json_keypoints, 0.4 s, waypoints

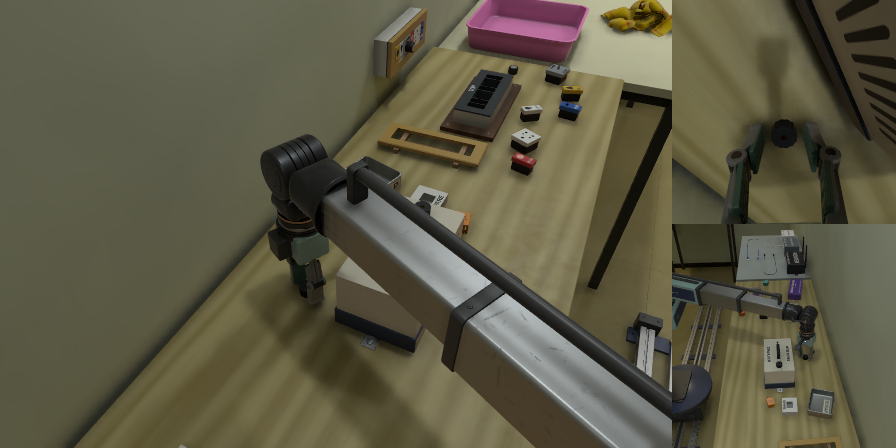R 803 -357 18, 0 0 -100, -87 49 0, 42. Camera 488 101 639, 37 -65 -67, -88 -47 -3
{"arm": {"points": [803.1, -357.3, 138.0, 829.6, -372.1, 17.9, 775.8, -341.9, 18.1]}}

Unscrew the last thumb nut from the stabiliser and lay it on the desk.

{"arm": {"points": [793.6, -367.5, 240.8, 810.8, -392.8, 120.7, 776.3, -341.8, 120.8]}}
